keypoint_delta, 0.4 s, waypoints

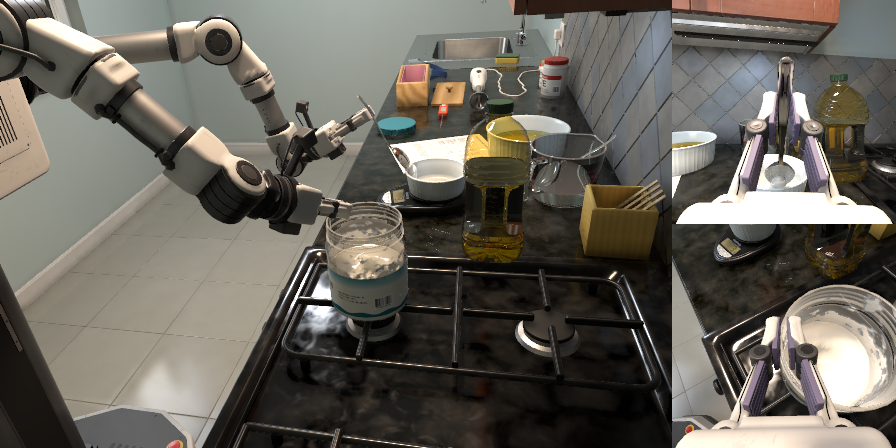R -29 387 750, 59 50 63, 73 0 -69, 5. L 34 356 1125, 82 -51 -26, -31 0 -95, 12. Camera 567, -4 48 87, 100 9 0

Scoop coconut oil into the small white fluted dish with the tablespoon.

R500502500504500496496500504 L494494494504500511497500489
